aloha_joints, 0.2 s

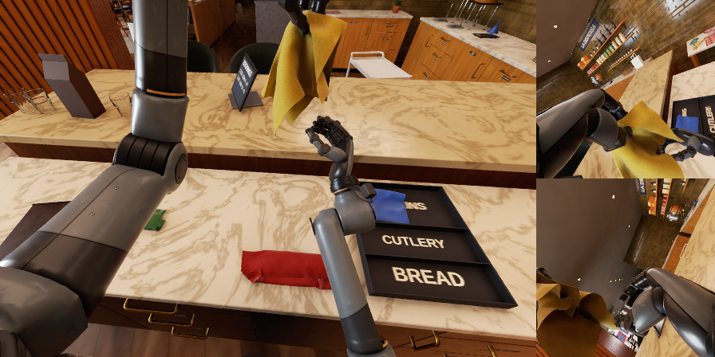R joints -1 -2 -19 110 -20 7 117, 581 -63 363, 42 80 43, 83 -53 17, 24, tips 17 26 124, 25 67 125, 6 67 125, -14 67 121. L joints 76 15 6 85 -132 105 172, 561 -13 567, 19 -23 -95, -61 73 -30, 0, tips 18 -43 121, 24 -57 124, 6 -58 124, -13 -54 121. Torso joints 809. Base. Head 6 46. Camera 131 8 645, 69 7 -72, 10 -100 0
[1.335, 0.264, 0.103, 1.481, -2.302, 1.829, 3.007, 0.00, 0.018, -0.043, 0.121, 0.024, -0.057, 0.124, 0.006, -0.058, 0.124, -0.013, -0.054, 0.121, -0.017, -0.029, -0.339, 1.922, -0.346, 0.124, 2.041, 0.25, 0.017, 0.026, 0.124, 0.025, 0.067, 0.125, 0.006, 0.067, 0.125, -0.014, 0.067, 0.121, 0.809, 0.000, 0.000, 0.000, 0.098, 0.799]

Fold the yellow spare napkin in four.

[1.398, 0.203, 0.144, 1.442, -2.402, 1.860, 3.009, 0.00, 0.021, -0.062, 0.112, 0.023, -0.044, 0.118, 0.006, -0.051, 0.121, -0.013, -0.054, 0.121, 0.023, -0.029, -0.316, 1.896, -0.255, 0.174, 2.011, 0.25, 0.017, 0.026, 0.123, 0.025, 0.067, 0.124, 0.006, 0.067, 0.125, -0.014, 0.067, 0.121, 0.807, 0.000, 0.000, 0.000, 0.098, 0.799]
